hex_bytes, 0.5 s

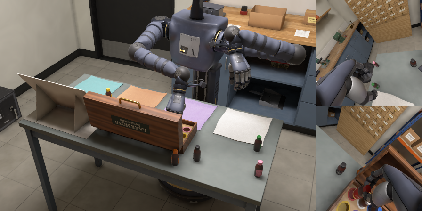R 82 933 1251, 0 100 1, -30 1 -96, 13, tips 15 32 124, 24 59 126, 6 60 125, -10 43 56, -22 42 51. L 328 763 1301, 0 100 0, -25 0 97, 36, tips 15 -22 125, 21 -73 125, 4 -73 125, -13 -73 122, -28 -74 110. Base. Camera 1885, -1 56 83, 100 1 0

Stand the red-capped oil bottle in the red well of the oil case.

8068198BA7FA8057FCFF48008008008008008008008008008008008008008008008008008008008008009F1800800800800800800800800800800800800800800800800800800
